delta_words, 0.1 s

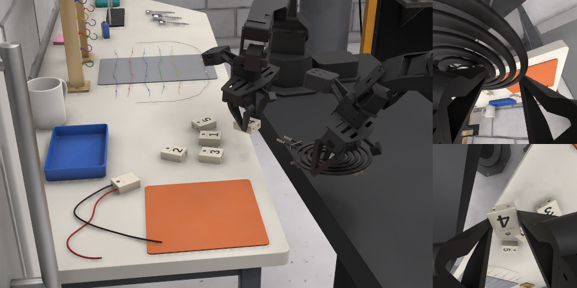R 62 576 1120, -6 99 11, -59 5 -81, 35. L 176 554 914, -47 87 14, -53 -15 -83, 42. Camera 639, 0 49 87, 100 0 0

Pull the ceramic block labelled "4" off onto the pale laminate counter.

R left 43 down 3 away 11 tipnear 1 ccw 16 tipleft 1 close 10 L right 0 tipaway 0 close 10
